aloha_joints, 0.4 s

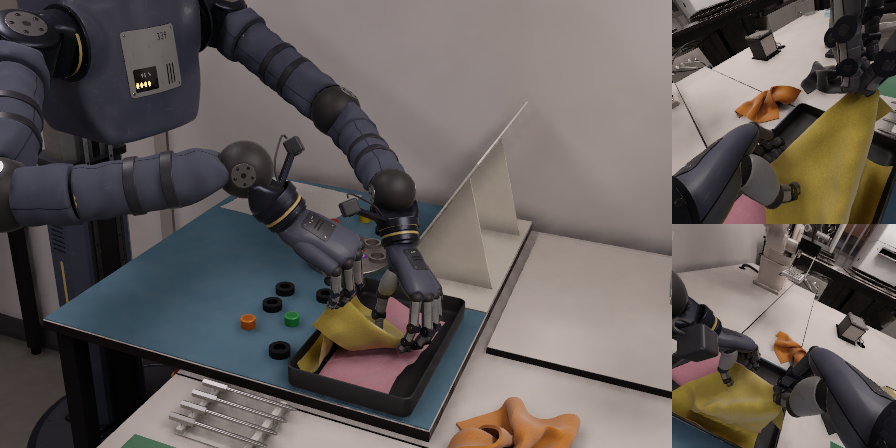R joints 60 42 -60 89 60 -57 36, 643 -166 155, -2 27 -96, 98 19 4, 0, tips 15 38 125, 21 48 125, 3 47 125, -13 47 122, -27 49 109. L joints 62 3 -71 48 57 -46 32, 673 -71 42, -14 -28 -95, -95 30 5, 44, tips 15 -17 125, 21 -76 126, 4 -76 125, -13 -76 122, -28 -78 110. Torso joints 679. Base. Camera 1140 -940 670, -50 76 -41, 83 56 2
[1.090, 0.051, -1.232, 0.844, 1.000, -0.807, 0.554, 0.45, 0.015, -0.017, 0.125, 0.021, -0.076, 0.126, 0.004, -0.076, 0.125, -0.013, -0.076, 0.122, -0.028, -0.078, 0.110, 1.049, 0.739, -1.044, 1.556, 1.054, -0.994, 0.621, 0.00, 0.015, 0.038, 0.125, 0.021, 0.048, 0.125, 0.003, 0.047, 0.125, -0.013, 0.047, 0.122, -0.027, 0.049, 0.109, 0.679, 0.000, 0.000, 0.000]

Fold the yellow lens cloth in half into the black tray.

[1.103, 0.012, -1.214, 0.763, 1.105, -0.797, 0.302, 0.45, 0.015, -0.017, 0.125, 0.021, -0.076, 0.126, 0.004, -0.076, 0.125, -0.013, -0.076, 0.122, -0.028, -0.079, 0.110, 1.076, 0.736, -1.034, 1.560, 1.062, -1.028, 0.632, 0.01, 0.016, 0.045, 0.123, 0.020, 0.045, 0.124, 0.004, 0.045, 0.124, -0.013, 0.048, 0.122, -0.027, 0.049, 0.109, 0.679, 0.000, 0.000, 0.000]
